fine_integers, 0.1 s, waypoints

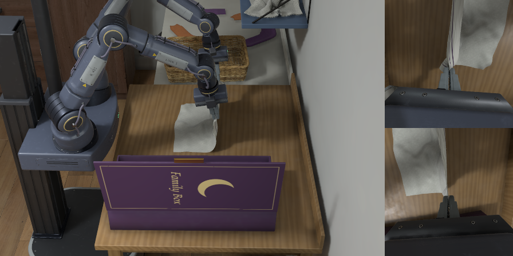R 561 -101 161, 17 14 -98, 98 2 18, 2. L 559 176 139, 14 -14 -98, -99 -2 -14, 2. Base. Camera 594 -1746 1382, -6 79 -61, 100 5 -2
56113,-10070,16100,21547,22256,3461,175,55897,17560,13938,22160,-22039,3173,214,0,0,0

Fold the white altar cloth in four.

55213,-10083,14812,21582,22166,3533,175,55591,17589,12850,22112,-21964,2809,214,1,1,0
